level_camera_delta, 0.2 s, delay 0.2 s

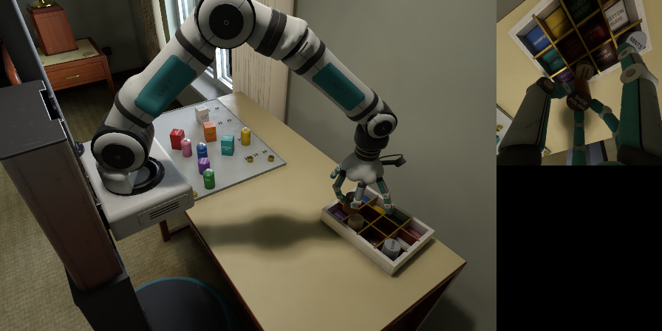R 291 655 649, -1 100 1, -75 0 -67, 36, tips 0 -26 146, 89 -29 145, 15 21 146, -15 21 146, -91 -30 145. Base. Camera 799, 0 64 77, 100 0 0

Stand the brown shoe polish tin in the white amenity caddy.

R561510444500509499485t500516492i500500500m491487493r509487493l500500500 B500500500
